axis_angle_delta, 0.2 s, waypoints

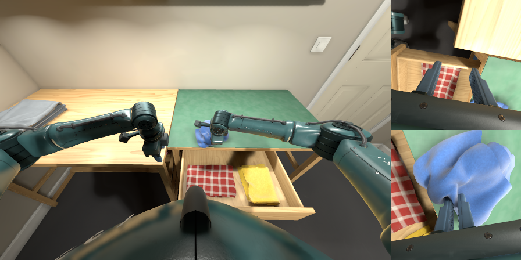R 550 -91 822, 43 0 -90, 90 -1 43, 9. L 415 138 883, 13 1 -99, 99 -1 13, 48. Base. Head 0 45. Camera 110 0 1315, 71 0 -71, 0 -100 0

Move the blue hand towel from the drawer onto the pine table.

right position: -0.1 -0.1 -0.1; rotation: 0.01 1.00 0.00 2.5; gripper: 1.9
left position: 0.0 0.0 0.1
base: 0.0 0.0 0.0
head: 0.1 0.0
